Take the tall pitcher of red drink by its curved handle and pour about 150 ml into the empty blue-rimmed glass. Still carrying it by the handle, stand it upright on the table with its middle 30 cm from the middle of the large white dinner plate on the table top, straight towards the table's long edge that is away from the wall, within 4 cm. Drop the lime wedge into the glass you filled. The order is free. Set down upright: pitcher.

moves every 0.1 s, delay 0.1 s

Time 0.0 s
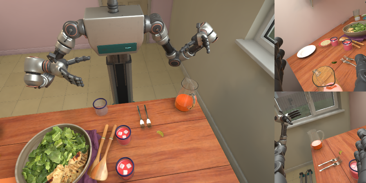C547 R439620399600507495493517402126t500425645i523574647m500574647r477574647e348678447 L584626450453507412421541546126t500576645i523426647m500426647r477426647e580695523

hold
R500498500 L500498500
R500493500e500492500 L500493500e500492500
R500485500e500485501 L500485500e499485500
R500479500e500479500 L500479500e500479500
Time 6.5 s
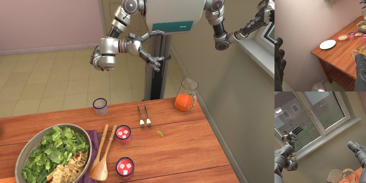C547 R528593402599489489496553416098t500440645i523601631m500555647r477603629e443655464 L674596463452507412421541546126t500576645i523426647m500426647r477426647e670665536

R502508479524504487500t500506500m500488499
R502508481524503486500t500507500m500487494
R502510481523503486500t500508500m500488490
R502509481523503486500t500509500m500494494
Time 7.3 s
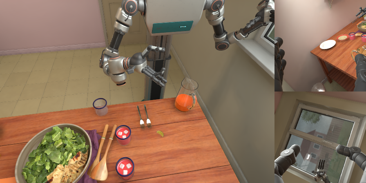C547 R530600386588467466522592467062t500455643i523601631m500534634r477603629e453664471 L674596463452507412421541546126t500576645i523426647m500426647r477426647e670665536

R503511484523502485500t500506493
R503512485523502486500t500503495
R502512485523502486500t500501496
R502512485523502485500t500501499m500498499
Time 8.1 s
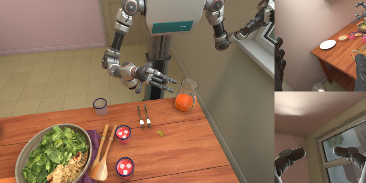C547 R532612371568467434564570531049t500465632i523598633m500532632r477602630e455667475 L674596463452507412421541546126t500576645i523426647m500426647r477426647e670665536

R502515488524502486500i500504496
R502516489523502486500i500504496
R502518489523502486500i500504496
R503519490524502487500i500504496
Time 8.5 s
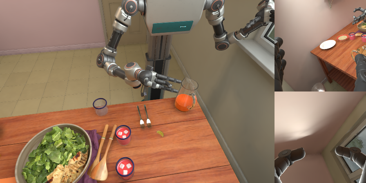C547 R532620365560478423578539549051t500465631i523599633m500533632r477601630e448661471 L674596463452507412421541546126t500576645i523426647m500426647r477426647e670665536

R503519491524503487500e484483485
R502520492524503488500e490486486
R502521492525503489500
R502522493525504489500i500504496
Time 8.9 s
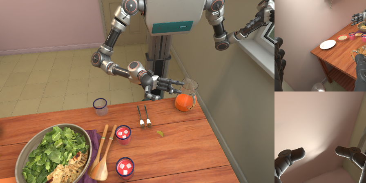C547 R533629361554498416584504554051t500465631i523598633m500533632r477601630e443655464 L674596463452507412421541546126t500576645i523426647m500426647r477426647e670665536

R502523494525505489500
R503524495525505490500
R503524496526505492500
R502526497526506493500i500504496
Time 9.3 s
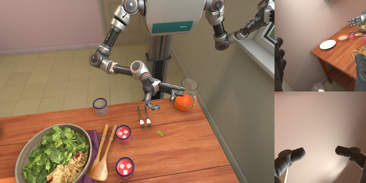C547 R534640359549522416586471542051t500465631i523598633m500533632r477601630e443651459 L674596463452507412421541546126t500576645i523426647m500426647r477426647e670665536

R502528498526507494500
R502528499526508495500
R503528500526509496500
R503529501526509497500i500504496
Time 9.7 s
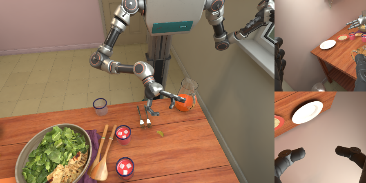C547 R535654359542550424586452516051t500465631i523598633m500533632r477601630e447649452 L674596463452507412421541546126t500576645i523426647m500426647r477426647e670665536

R503530502526510499500
R502530503526511501500
R502530503526511502500
R503530504525511503500i500504496
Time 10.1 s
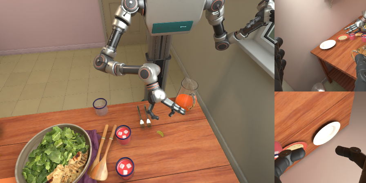C547 R536666360533573440586451487051t500465631i523597634m500533632r477601631e453649447 L674596463452507412421541546126t500576645i523426647m500426647r477426647e670665536

R503529505525512505500
R502528506524513506500
R502527506523513507500
R502527505523513507500i500504497
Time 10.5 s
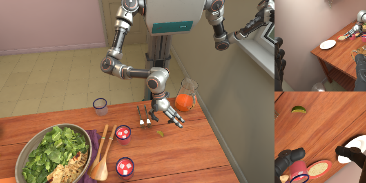C547 R537681363516594470583471452051t500465631i523597634m500533632r477601631e468648438 L674596463452507412421541546126t500576645i523426647m500426647r477426647e670665536

R502527505522512507500
R502531504517509506500
R502535503511506505500i500504496
R500536502506504503500
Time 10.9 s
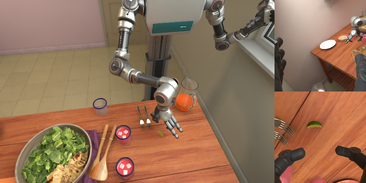C547 R537695366505600495576493435051t500465631i523600632m500533632r477601631e480647434 L674596463452507412421541546126t500576645i523426647m500426647r477426647e670665536

R500534501i500504497
R500530500
R500523500
R500513500
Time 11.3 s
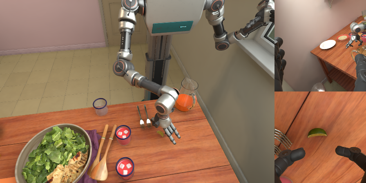C547 R537707366504600497575495434051t500465631i523602630m500533632r477601631e483649435 L674596463452507412421541546126t500576645i523426647m500426647r477426647e670665536

hold
hold
hold
R499503501500502500500
R499507501500505500500
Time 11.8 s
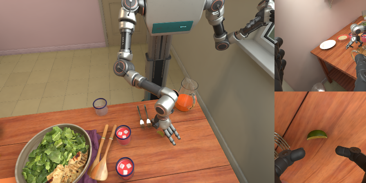C547 R537709366504600497575495434051t500465631i523603629m500533632r477601631e483650436 L674596463452507412421541546126t500576645i523426647m500426647r477426647e670665536

R499510501500508500500
R499512502500509500500
R500512502500507500500
R500511501500504500500
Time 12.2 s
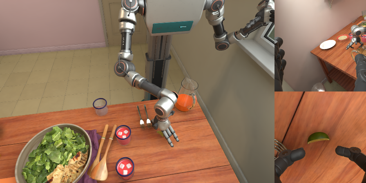C547 R537714367503600497567495426051t500465631i523603629m500533632r477601631e485652438 L674596463452507412421541546126t500576645i523426647m500426647r477426647e670665536

R500509501
R500508500
R500508500
R500507500
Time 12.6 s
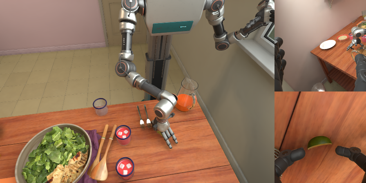C547 R537718367503600497565495424051t500465631i523603629m500533632r477601631e486653439 L674596463452507412421541546126t500576645i523426647m500426647r477426647e670665536

hold
hold
hold
R500501500
R500502500
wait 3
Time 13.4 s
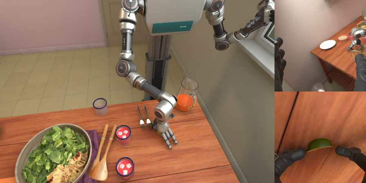C547 R537720367503600496565495424050t500466631i523603629m500533632r477601631e486653439 L674596463452507412421541546126t500576645i523426647m500426647r477426647e670665536

R500502499499497500500t500499500
R500502499499494500500t500502498m500497498
R500502500500492499500t500508498m500492498
R500501499500492499500t500511499m500488498
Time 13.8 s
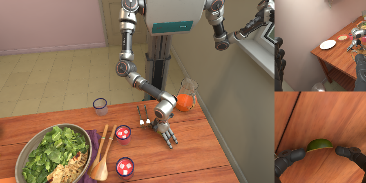C547 R537720367504600496571495430046t500467629i523603629m500531631r477601631e486653439 L674596463452507412421541546126t500576645i523426647m500426647r477426647e670665536

R500501499500494500500t500502500i500499501m500499499
R500501500500497500500t500503499i500496503m500494498r500499500
R500502501i500494505r500497503
R500502500t500503499i500494505r500495504
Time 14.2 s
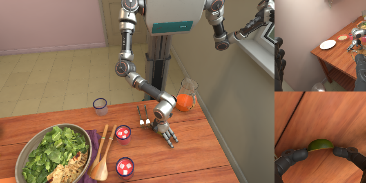C547 R537720367504600496575494434040t500470629i523600631m500528631r477599633e485652438 L674596463452507412421541546126t500576645i523426647m500426647r477426647e670665536

Ri500494505
Ri500494505r500497502
Ri500493505r500496503
Ri500494504r500495503
